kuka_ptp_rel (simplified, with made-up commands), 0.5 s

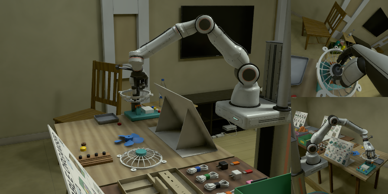R joints 24 36 86 -64 75 88, 591 -383 144, 0 -1 -100, -36 -93 1, 59, tips 22 26 177, 33 107 178, 9 107 178, -14 57 94, -31 55 84. Torso joints 583. Base. Camera 1097 1404 631, -29 -92 -26, -95 31 -1

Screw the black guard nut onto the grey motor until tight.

PTP_REL {A1 6.82, A2 -10.81, A3 17.24, A4 7.53, A5 -41.42, A6 -23.16}
GRIP(59.4)
